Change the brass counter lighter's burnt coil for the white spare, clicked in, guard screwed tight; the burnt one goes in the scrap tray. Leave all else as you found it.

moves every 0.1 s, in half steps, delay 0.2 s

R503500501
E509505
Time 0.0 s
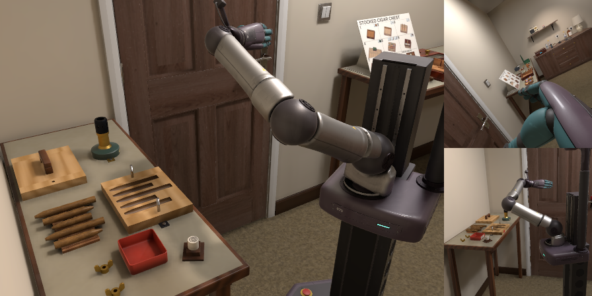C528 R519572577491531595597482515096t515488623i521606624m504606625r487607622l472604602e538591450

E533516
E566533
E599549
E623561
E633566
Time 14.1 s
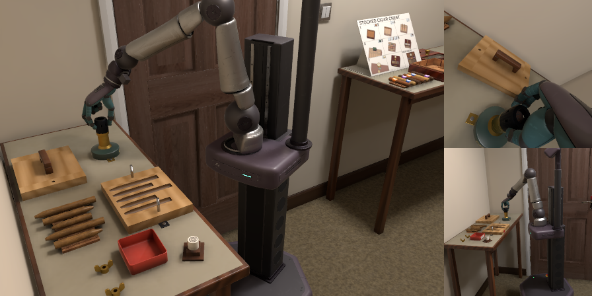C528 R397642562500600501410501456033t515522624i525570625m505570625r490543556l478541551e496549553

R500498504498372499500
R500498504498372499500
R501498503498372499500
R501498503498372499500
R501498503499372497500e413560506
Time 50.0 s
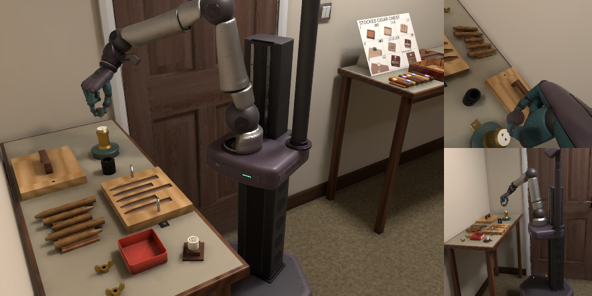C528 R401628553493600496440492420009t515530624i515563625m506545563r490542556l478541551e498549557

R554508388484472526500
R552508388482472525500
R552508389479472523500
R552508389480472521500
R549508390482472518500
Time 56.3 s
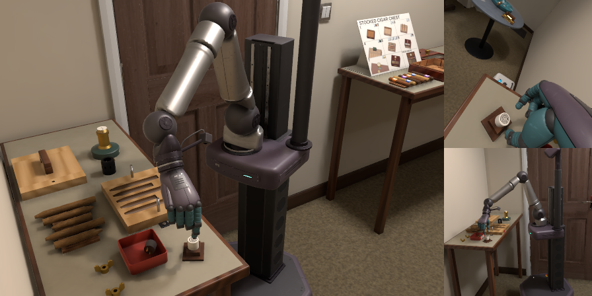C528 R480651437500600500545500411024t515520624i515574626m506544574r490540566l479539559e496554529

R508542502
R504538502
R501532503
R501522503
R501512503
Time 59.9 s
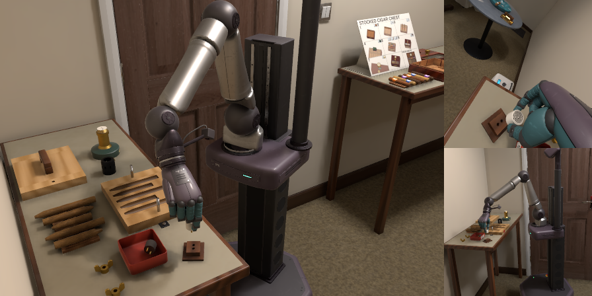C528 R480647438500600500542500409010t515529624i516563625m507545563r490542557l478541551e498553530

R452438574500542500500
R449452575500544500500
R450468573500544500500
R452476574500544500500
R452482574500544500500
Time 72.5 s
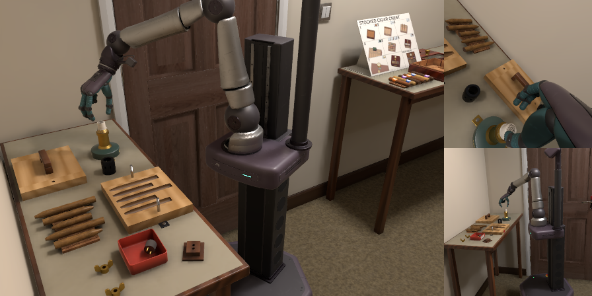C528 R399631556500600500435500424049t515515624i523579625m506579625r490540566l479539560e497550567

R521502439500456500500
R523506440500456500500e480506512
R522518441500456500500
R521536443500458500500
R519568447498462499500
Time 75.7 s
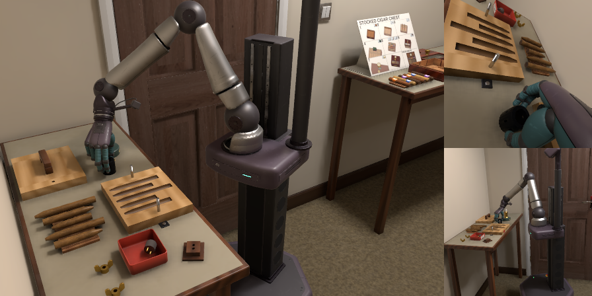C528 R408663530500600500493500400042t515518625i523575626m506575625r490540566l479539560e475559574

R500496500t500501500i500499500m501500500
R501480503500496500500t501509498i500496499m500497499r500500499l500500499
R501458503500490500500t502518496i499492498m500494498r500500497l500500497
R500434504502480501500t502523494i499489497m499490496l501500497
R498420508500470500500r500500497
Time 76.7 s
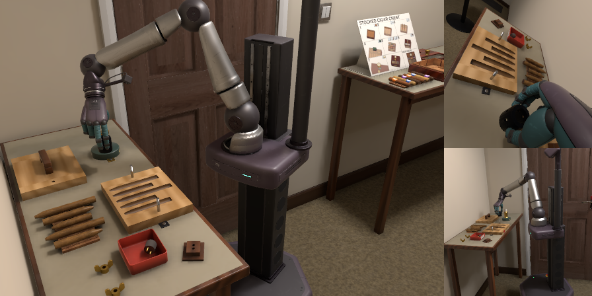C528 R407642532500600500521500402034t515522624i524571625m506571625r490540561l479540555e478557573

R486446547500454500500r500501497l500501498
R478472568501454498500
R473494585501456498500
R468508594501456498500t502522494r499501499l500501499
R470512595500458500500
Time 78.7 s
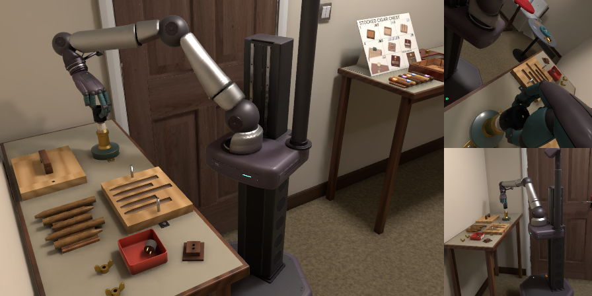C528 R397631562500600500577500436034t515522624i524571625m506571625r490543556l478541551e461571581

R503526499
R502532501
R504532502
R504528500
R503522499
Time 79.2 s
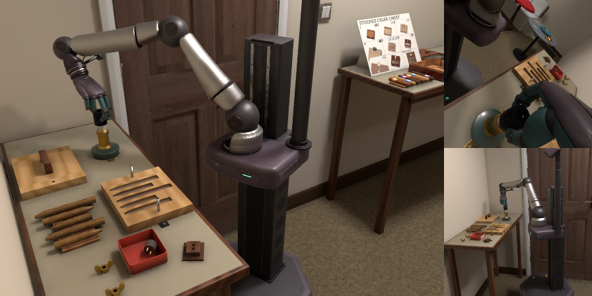C528 R397635562500600500577500436034t515522624i524571625m506571625r490543556l478541551e460571582

R503516499
R503512499
R503508499500502500500t503522495
R502504501500516500500
R502504501500536500500
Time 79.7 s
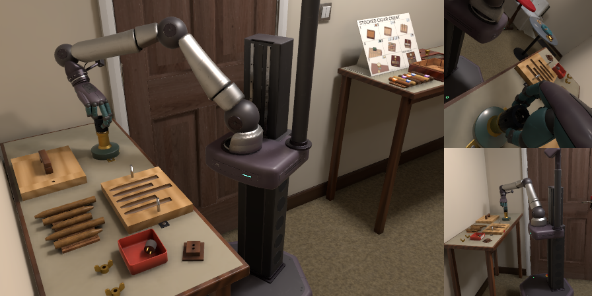C528 R397641562500600500577500436034t515522624i524571625m506571625r490543556l478541551e459572582

R502502501500570500500
R502502501500602500500
R502502501500622500500
R502502501500628500500
R502502501499630502500
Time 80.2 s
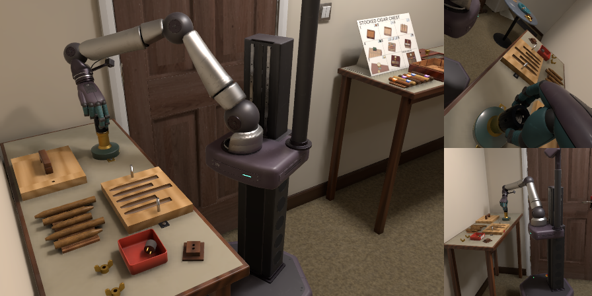C528 R397641562500600500547500412034t515521624i524570625m506571625r490543556l478541551e466568584

R502502501499630502500
R504502502499630502500
R504502502500628500500
R504502502500618500500
R504502502499606502500
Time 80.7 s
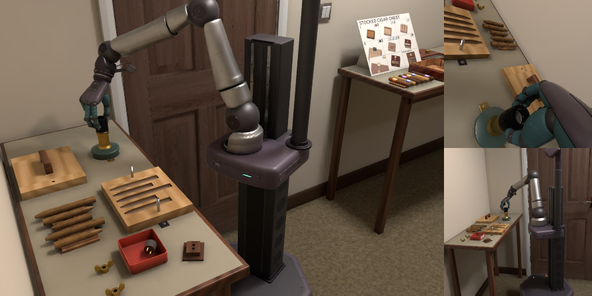C528 R397641562500600500451500413034t515521624i524570625m506571625r490543556l478541551e487554575

R504502502499594502500
R504502500500582500500
R503502499502574501500
R503502499502568501500
R503502499500566500500e509498462
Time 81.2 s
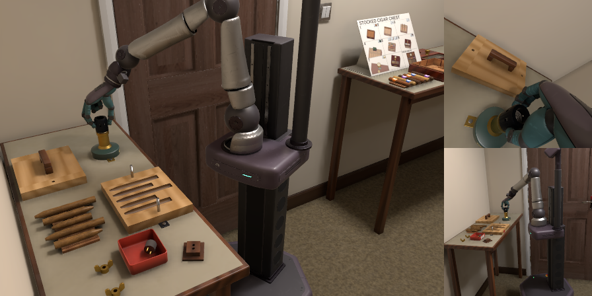C528 R397641562501600500403500476034t515522624i524571625m506571625r490543556l478541551e501548562

R503502499500566500500
R503502499500568500500e496502457
R503502499500570500500
R503502499500578500500
R502502501502594501500
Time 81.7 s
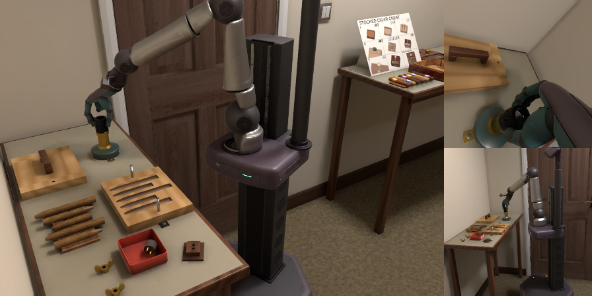C528 R397641562500600499404501528034t515522624i524571625m506571625r490543556l478541551e503548554

R502502501503608499500
R502502501503618499500
R502502501501624498500
R502502501500628500500
R502502501500630500500
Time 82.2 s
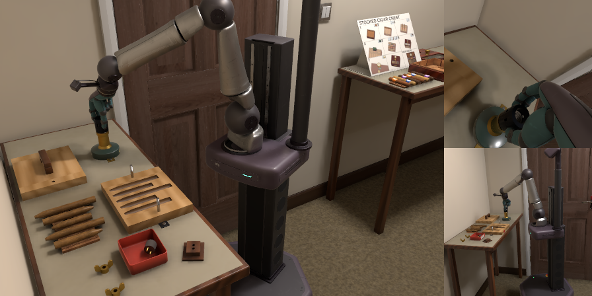C528 R397641562500600499449501586034t516522624i524571625m506571625r490543556l478541551e494551543

R502502501501630498500
R502502501501630498500
R502502501499628497500
R502502501498612499500
R502502501498570499500
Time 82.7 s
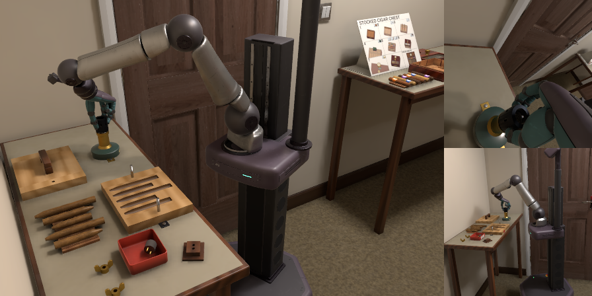C528 R397641562499600500545500589034t516521625i524571625m506571625r490543556l478541551e472563530

hold
hold
hold
Rt502519495i498490498m500492498
Rt501508498i499496499m500496499
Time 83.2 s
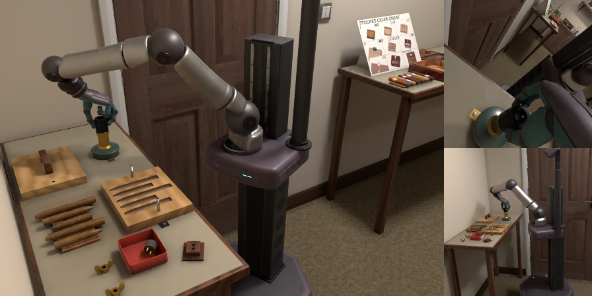C528 R397641562500600500583500556034t515521625i524571625m506571625r490543556l478541551e461571530

R502502501500494500500t500499500i500501500m500501500
R502500501500482500500t500498500i500503500m500503500e510490503
R502500501500444500500t500496500i500505500m500505500
R502500501500406500500t500494500i500507500m500507500r500498504l500499502
R504498497500380500500i500505500m500505500r500499503l501498505
R504496497502372501500t500498500r500498507
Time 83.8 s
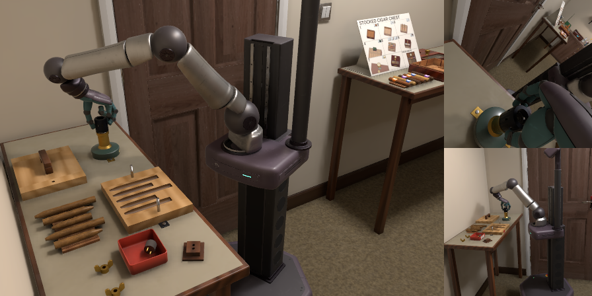C528 R397642562500600500569500572042t515517624i524575625m506575625r490543556l478541551e463569530

R503496499502368501500r500500504l500499502
R502498501502368501500r500500503l500500502
R501498498500368500500r500500502
R501498498500372500500r500500502
R503496499501382503500r500500502l500500502
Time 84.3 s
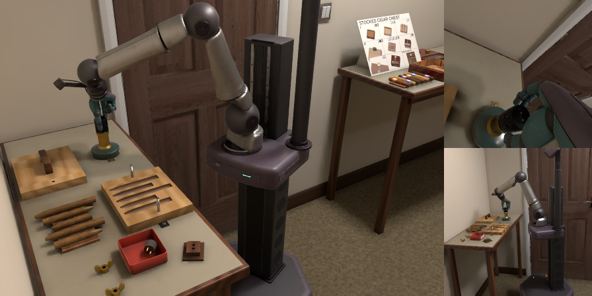C528 R397641562501600500476500597049t515514624i524579625m506579625r490541563l478539557e485555536

R502498501501394503500
R502498501499406502500r500499501
R501498503499418502500r500499501l501500501e528492546
R501496503499428502500
R501496503499432502500e510498541
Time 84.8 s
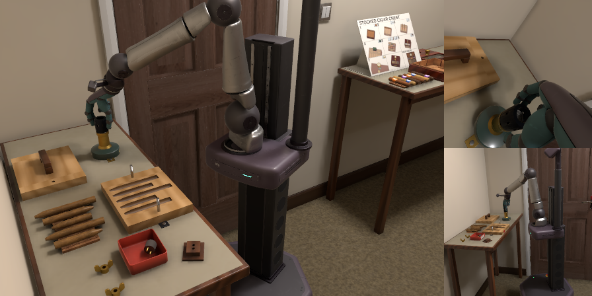C528 R398641561501600500410501544049t515514624i524579625m506579625r490541565l478539559e501548549

R501498503499434502500
R501498503499432502500e494502542
R499498502499430502500
R499498502499428502500
R500498500499418502500
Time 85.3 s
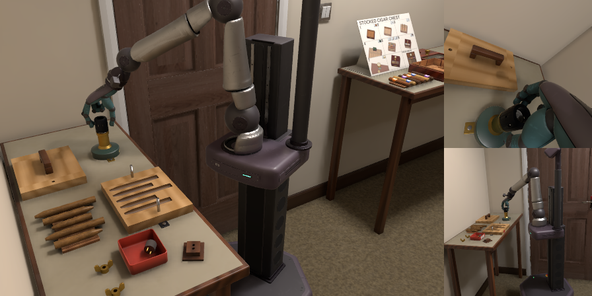C528 R398641562501600500400501492049t515514624i524579625m506579625r490540566l479539559e502548558

R500498500500404500500
R500498500499392502500
R499498502499380502500e424534575
R502500501500374500500
R501500503500370500500
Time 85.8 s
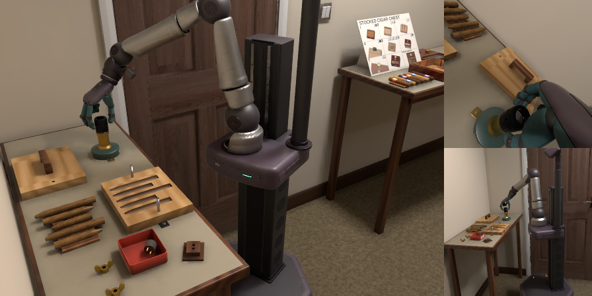C528 R397641562500600500430500428049t515514624i524579625m506579625r490540566l479539559e494550568

R502500501500370500500
R502500501501370498500
R502502501501370498500
R502502501501370498500
R502502501503386499500
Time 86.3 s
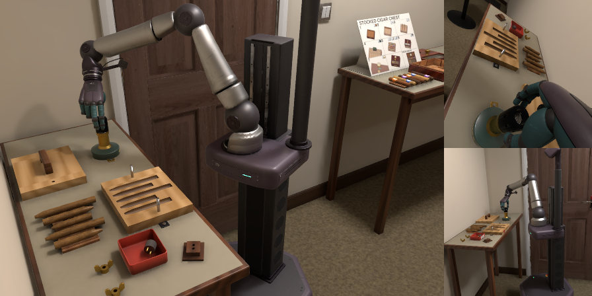C528 R397640562499600500525500403049t515514624i524579625m506579625r490540566l479539559e473562583

R503500499503428499500
hold
hold
hold
Rt500504500i500497500m500497500
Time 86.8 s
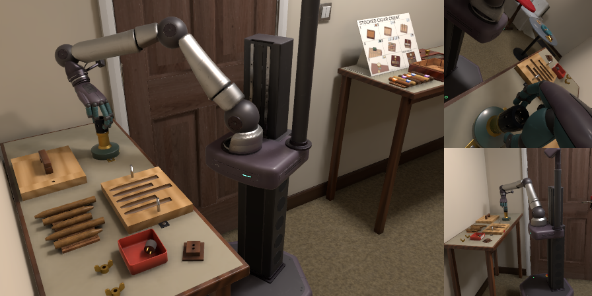C528 R397641562499600499577500436049t515514624i524579625m506579625r490540566l479539559e460572582

Rt500505500i500495500m500496500
R502498501501502498500t500505500m500496500
Rt500504500i500495500m500496500
R503498499500506500500t500504500i500496500m500496500
R503498499500510500500t500504500i500499500m500496500
R504498500500520500500t500501500m500501500
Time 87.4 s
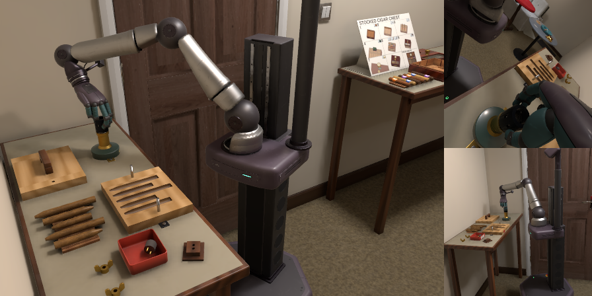C528 R397641562500600500576499436039t515519624i524574625m506574625r490540566l479539559e459572582

R502500501500536500500t501509498i499496499m500497499r500500499l500500499
R503500499501568503500t502517496i499492498m500493498r500500497l500500497
R503498499501598503500t502522494i499489498m500490497
R504498500500618500500r500500497l501500497
R503498499498626499500i499489498m499490497r500500497l501501498
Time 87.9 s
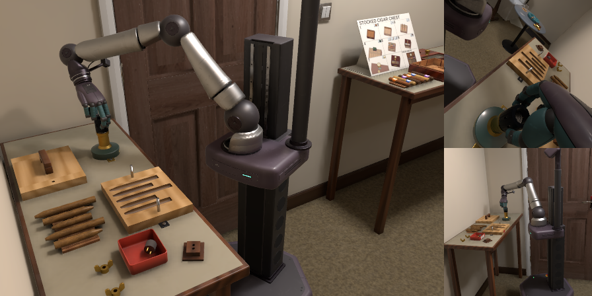C528 R397641562500600500559500419036t515521624i524572625m506573625r490540565l479539558e463570583

R503498499499628502500t503521495l501501498
R503498499501628503500t504521495i498490498r500500497l500500498
R503498499501626503500
R502498501500624500500r500501497l500500498
R502498501499616502500
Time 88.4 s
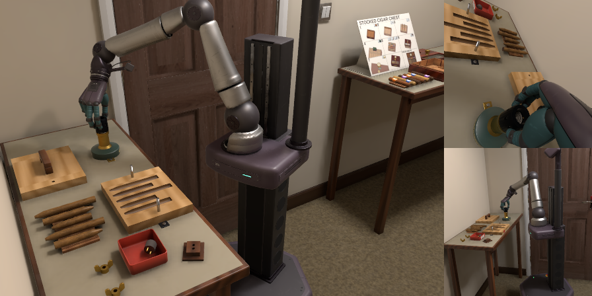C528 R397641562500600500467500406034t514522624i524571625m506571625r490540560l479540554e483556578

R503498499501604503500
R503498499502594501500r499501498l500501499
R503498499502580501500
R503498499502572501500
R503498499502566501500r500502499l500501499
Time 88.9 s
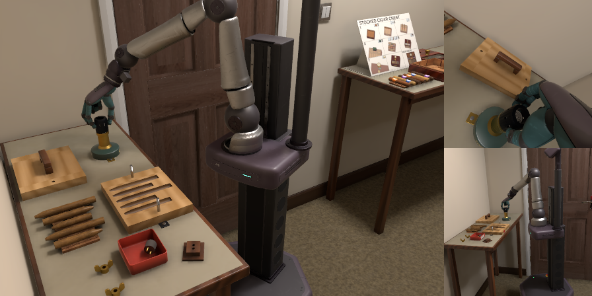C528 R397641562500600500406500466034t515522624i524572625m506572625r490541557l479540552e499549563

R501498498500566500500e507498461
R501500498500566500500
R501498498501568498500e493502458
R500498500503568499500
R500498500503578499500
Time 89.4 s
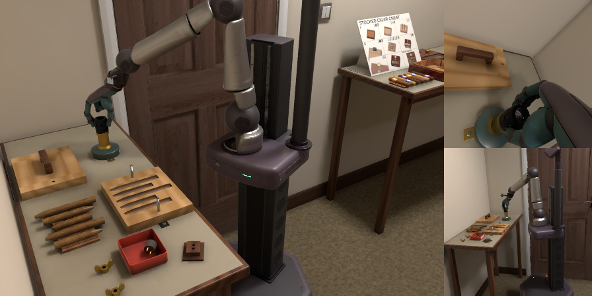C528 R397641562500600499402500520034t515522624i524572625m506572625r490543556l478542551e503548555

R502498501503592499500
R500498500504608497500
R500498500504618497500
R500498500503624499500
R502498501503626499500
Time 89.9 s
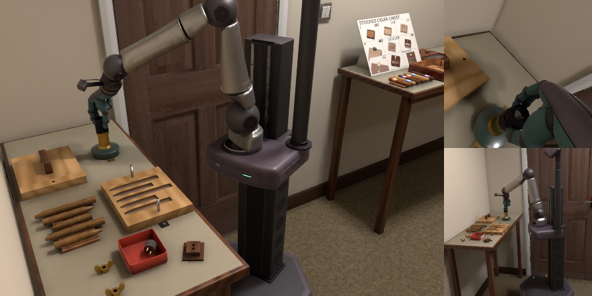C528 R397641562500600498436501576034t515522624i524572625m506572625r490543556l478542551e497549546

R502498501501628498500
R501498503501628498500
R501498503499626497500
R502498501499626497500
R502498501499606497500
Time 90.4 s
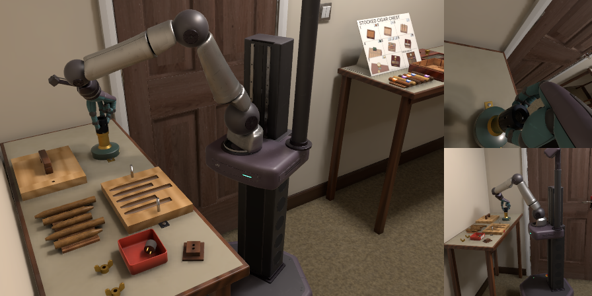C528 R397641562499600500529500596034t515522624i524572625m506572625r490543556l478542551e476560531

R502498501499564497500
R504498502500526500500
hold
hold
R504498502498500499500
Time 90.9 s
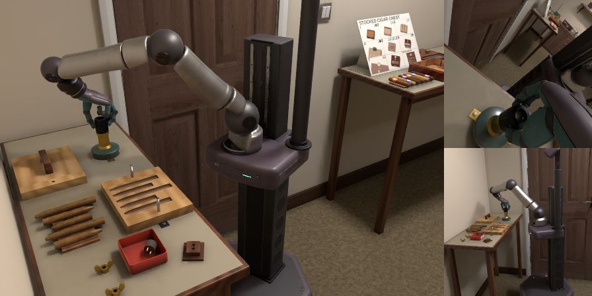C528 R397641562500600500583500556034t515522624i524572625m506572625r490543556l478542551e461571530

hold
hold
Rt501512498i499494499m500495499
R504498502500498500500t500501500i500499500m500499500
R502498501500492500500t500498500i500502500m500502500
R502498501500480500500t500497500i500504500m500504500
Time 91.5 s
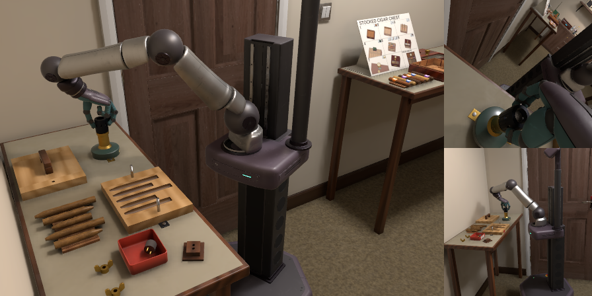C528 R397641562500600500583500555035t515522624i524572625m506572625r490543556l478542551e461571530

R502498501500444500500t500494500i500507500m500507500r500499502l500499501
R502498501500406500500r500498504l500498504
R503498499500380500500t500497500i500503500m501503500r500496505l501497504e594434511
R503498499500372500500r500499506l501499505
R503498499500370500500r500500504
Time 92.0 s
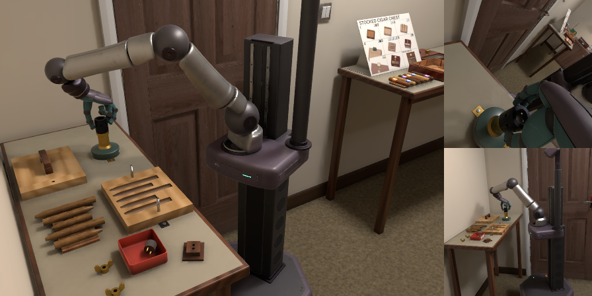C528 R397641562500600500562500578048t515515625i524578625m506578625r490542558l478541552e467567529

R503498499500368500500r500501503l501500503
R503500499500368500500t500501500r500500502l500500502
R503500499501370503500r500500502l500500502
R503498499501382503500
R503498499499394502500r500499501
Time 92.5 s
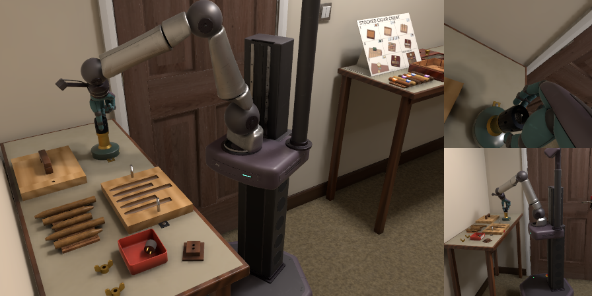C528 R397641562501600500466501594049t515514625i524579625m507579625r490541564l479539558e490552539

R502498501499406502500
R499498502499418502500
R499498502501428503500e516496538
R499498502499432502500
R501498503499432502500e501500541
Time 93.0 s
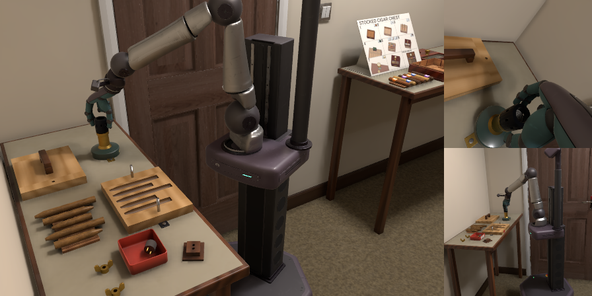C528 R398641562501600500408501539049t515515625i524579625m507579625r490540566l478539559e502548551

R501498503500432500500
R501498503500430500500e487504543
R500498500500430500500
R499498502499420502500
R500500500499404502500
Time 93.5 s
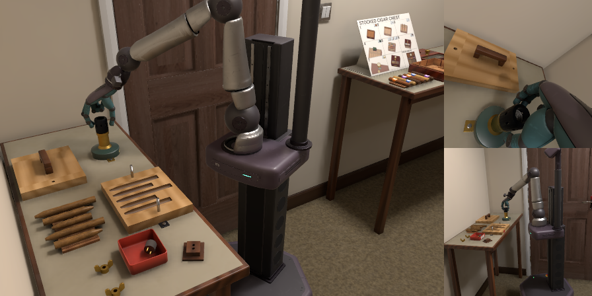C528 R398641562501600501401501486049t515515625i524579625m507579625r490540566l478539559e501548560

R500500500497390501500
R500498500497380501500e422534574
R502500501498374499500
R501500503500370500500
R503502504500370500500
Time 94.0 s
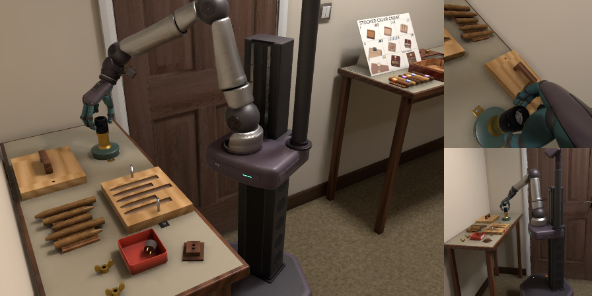C528 R397641561500600500438500422049t515515625i524579625m507579625r490540566l478539559e490552572

R502502501501370498500
R504502502501370498500
R502502501501370498500
R502500501501386498500
R503500499504428497500
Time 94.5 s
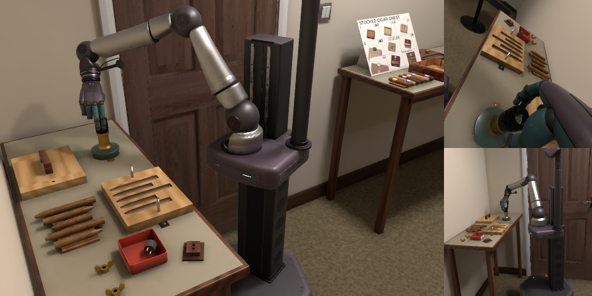C528 R397641562499600499535500406049t515515625i524579625m507579625r490540566l478539559e469565583

R503500499
hold
hold
Rt500504500i500496500m500497500
Rt500505500i500495500m500495500
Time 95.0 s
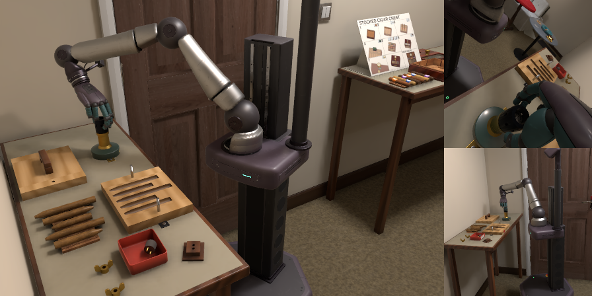C528 R397641562500600500577500436049t515515625i524579625m507579625r490540566l478539559e459572582

R503498499500502500500t500505500i500495500
Rt500505500i500495500m500495500
R503498499500506500500t500504500i500495500m500495500
R503500499500510500500t500499500i500498500m500495500
R504500502500520500500t500505499i500498500m500499500
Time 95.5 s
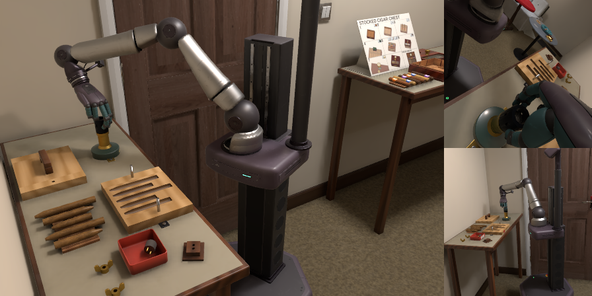C528 R397641562500600500576500435038t515520625i524573626m506574625r490540566l478539559e459572582

R502500501499536502500t501514497i499494498m500496498r500501498l501500498
R502498501499568502500t502522495i499490498m499492497r500500497
R503498499500598500500t503522494i498489497m499490496r500500497l501500497
R503498499500618500500t503522494m499490497r500500497
R503498499500626500500i498488497m500490497r500500497l501500498
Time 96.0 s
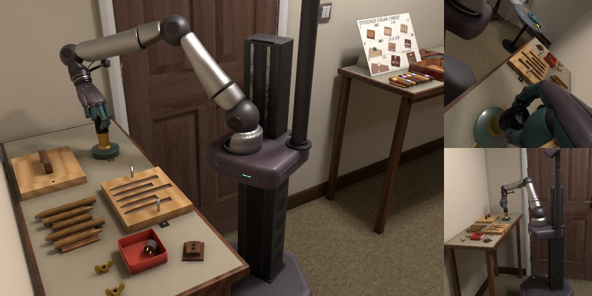C528 R397641562500600500559500419035t515522624i524571625m506572625r490540564l479539558e463569583

R503498499501628503500r500500497l500500498
R503498499501626503500r500500497l500500498
R503498499501626503500
R502498501499624502500i499489498r500501497l500501498
R503498499499614502500
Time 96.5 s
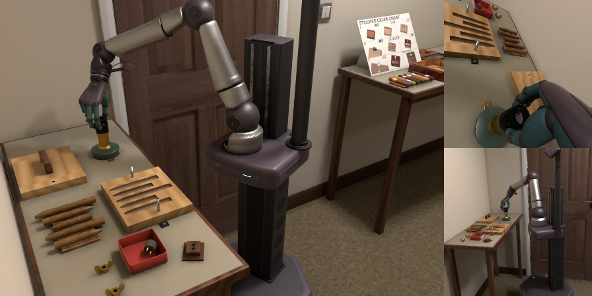C528 R397641562501600500467501406034t515522624i524571625m506571625r490540560l479539554e483556577

R503498499502604501500
R503498499502592501500r499501499l500501499
R503498499502582501500
R503498499502572501500
R501498498502566501500t502521495i498488497r500502499l500501499
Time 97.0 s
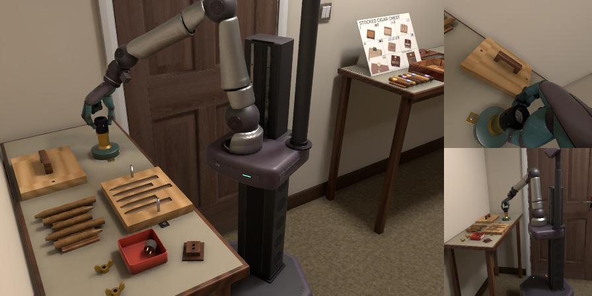C528 R397641562501600500406501467034t515522624i524571626m506571625r490541557l478541552e499549563

R501498498500564500500e507498461
R501498498501566498500
R501498498501568498500e494502456
R500498500503570499500
R502498501503578499500
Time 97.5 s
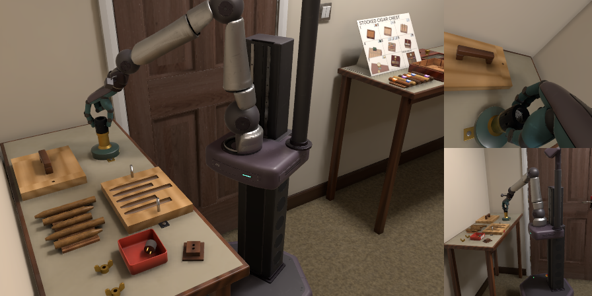C528 R397641562500600499402501520034t515523624i524572625m506572625r490543556l478542551e503548555

R502498501503592499500
R502498501503608499500
R500498500502618501500
R502498501502624501500
R502498501500626500500
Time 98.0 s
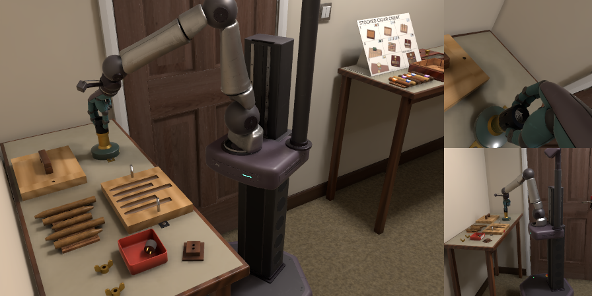C528 R397641562500600499436501576034t515522624i524572625m506572625r490543556l478542551e497550545

R502498501501628498500
R502498501501628498500
R502498501500626500500
R502498501500626500500
R502498501498606499500
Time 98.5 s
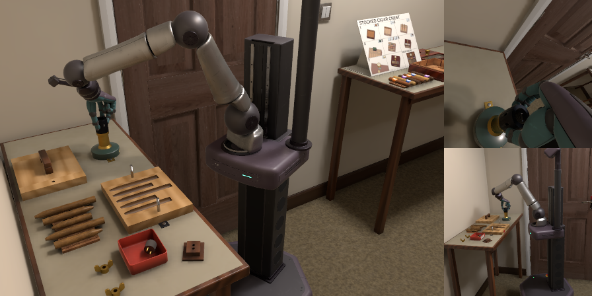C528 R397641562500600500530500596034t515522624i524571625m506571625r490543556l478542551e476561530

R502498501498564499500e451532515
R504498502
hold
hold
Rt502518496i499490498m500492498
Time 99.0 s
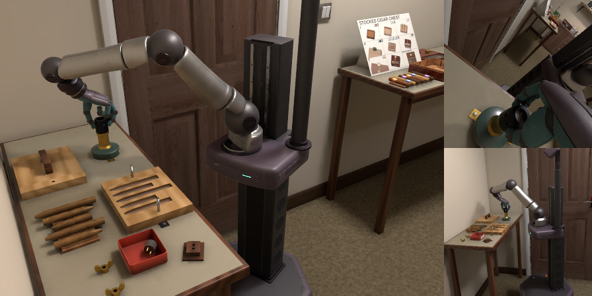C528 R397641562500600501583500556034t515522624i524571625m506571625r490543556l478542551e461571530

R504498502500498500500t500507499i499496499m500497499
R504498502500492500500t500499500i500501500m500501500
R502498501500480500500t500497500i500503500m500503500
R502498501500444500500t500496500i500505500m500505500
R502498501500406500500t500494500i500507500m500507500r500499502l500500502
R504498500500382500500i500505500m500504500r500498506l501498505
